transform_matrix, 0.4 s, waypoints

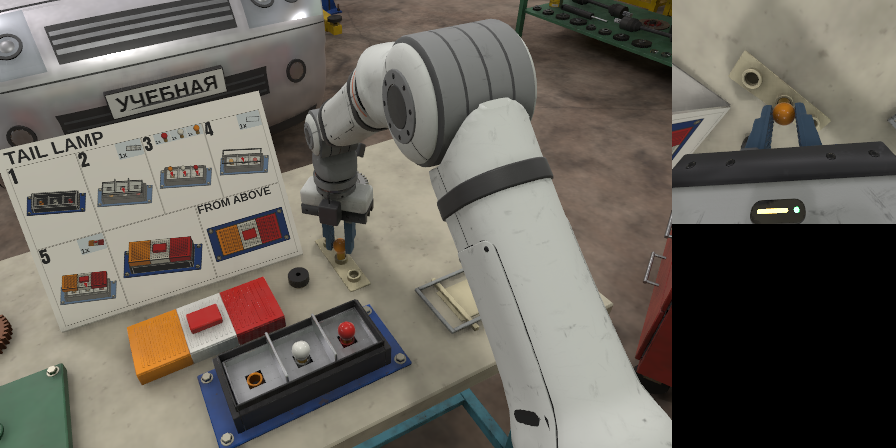R 659 168 45, -1 0 -100, -40 -92 0, 25. Camera -4 190 639, 77 -2 -64, -8 -100 -6
matrix: 0.916 -0.401 -0.008 0.659 -0.401 -0.916 0.005 0.168 -0.009 -0.001 -1.000 0.045; gripper: 0.025

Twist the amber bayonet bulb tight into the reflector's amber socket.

matrix: 0.916 -0.401 -0.009 0.659 -0.401 -0.916 0.003 0.168 -0.009 0.001 -1.000 0.062; gripper: 0.018
